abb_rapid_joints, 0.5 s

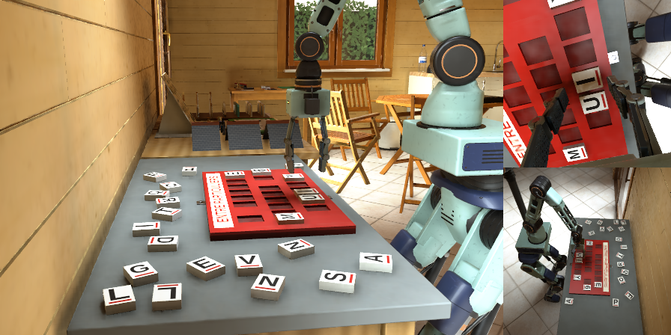R joints 22 18 7 136 -6 26 79, 348 -87 86, 0 0 -100, -100 -1 0, 66. Torso joints 370. Base. Camera 624 1071 359, -12 -97 -23, -99 12 0
MoveAbsJ [22.0,18.2,7.4,135.7,-5.6,26.4,79.5], vmax, fine, tool0;
g_MoveTo 65.9;
Set_torso [370.1];
Set_base [0.0,0.0,0.0];

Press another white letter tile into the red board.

MoveAbsJ [22.8,18.4,7.9,135.4,-4.9,26.6,78.4], vmax, fine, tool0;
Set_base [39.2,31.4,0.0];
